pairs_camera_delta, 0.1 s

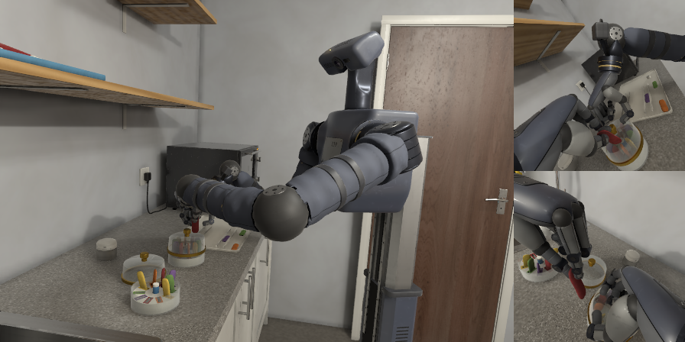R -189 181 1065, 2 97 -26, -99 -3 -17, 15, tips 17 26 106, 17 68 108, 6 44 74, -10 41 65, -22 40 58. L -187 137 1004, -11 80 59, 20 60 -77, 0, tips 15 -38 125, 16 -53 126, 6 -44 66, -10 -40 59, -22 -40 53. Base. Camera 463, 5 -99 -13

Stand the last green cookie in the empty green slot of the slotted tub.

R: position x=+10 y=-4 z=+42 rotation rx=+1.6 ry=+5.4 rz=+0.7 grip=+1 thumb thumb_x=+0 thumb_y=+0 thumb_z=+1 index index_x=+0 index_y=+0 index_z=+0 ring ring_x=+0 ring_y=-1 ring_z=+0 little little_x=+0 little_y=-1 little_z=+1 | L: position x=-6 y=-3 z=-29 rotation rx=-1.5 ry=-6.1 rz=-2.6 grip=+1 thumb thumb_x=+1 thumb_y=-9 thumb_z=-3 index index_x=+1 index_y=+9 index_z=-3 middle middle_x=+0 middle_y=+0 middle_z=+0 ring ring_x=+0 ring_y=-1 ring_z=-1 little little_x=+0 little_y=+0 little_z=+0 | base forward=+0 left=+0 turn_left=+0.0
